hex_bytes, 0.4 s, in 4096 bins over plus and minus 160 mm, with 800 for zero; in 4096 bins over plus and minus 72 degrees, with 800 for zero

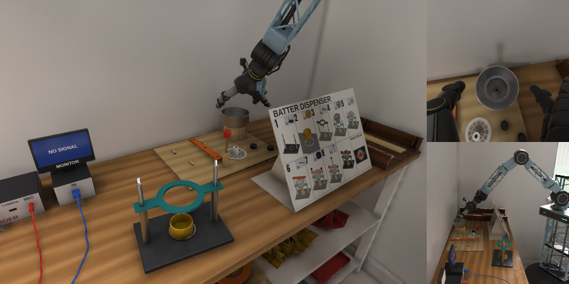R 109 347 992, -23 77 59, 94 1 35, 138, tips 0 -82 176, 30 125 157, 0 80 178, -30 122 159. Camera 520, 1 47 88, 100 -2 0

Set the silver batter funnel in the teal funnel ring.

7EA800844800800800177800800800800800800800800800800800800
